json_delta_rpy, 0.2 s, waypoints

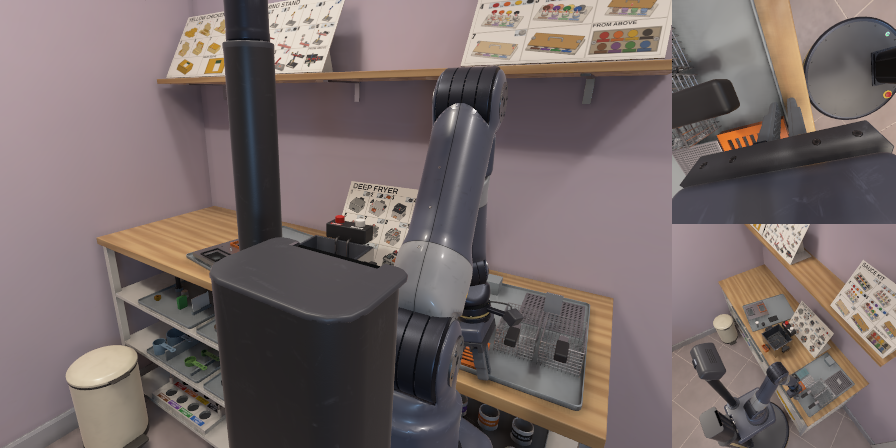R 365 -33 20, 1 -26 -97, -100 -4 0, 13. Base. Camera -371 -178 563, 78 55 -31, 58 -82 0

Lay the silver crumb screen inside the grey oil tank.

{"arm": {"position": {"x": 0.4, "y": -0.5, "z": 0.6}, "rotation": {"roll": 0.0, "pitch": 0.0, "yaw": 0.1}}, "base": {"forward": 0.1, "left": -0.1, "turn_left": 0.0}}
